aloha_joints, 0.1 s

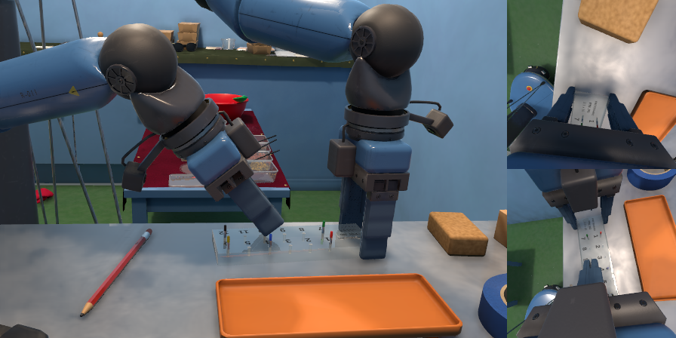R joints -10 6 99 21 -74 -34, 567 -53 35, 45 43 -78, 69 -72 0, 2. L joints -19 48 37 0 -85 -118, 655 19 15, 0 0 -100, 69 -72 0, 60. Torso joints 651. Camera 835 -508 276, -51 80 -32, 83 55 4
[-0.328, 0.845, 0.640, 0.003, -1.486, -2.051, 0.64, -0.171, 0.112, 1.736, 0.368, -1.284, -0.594, 0.02, 0.651]

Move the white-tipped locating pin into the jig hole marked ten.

[-0.328, 0.847, 0.628, 0.004, -1.477, -2.051, 0.53, -0.171, 0.114, 1.732, 0.367, -1.287, -0.593, 0.14, 0.651]
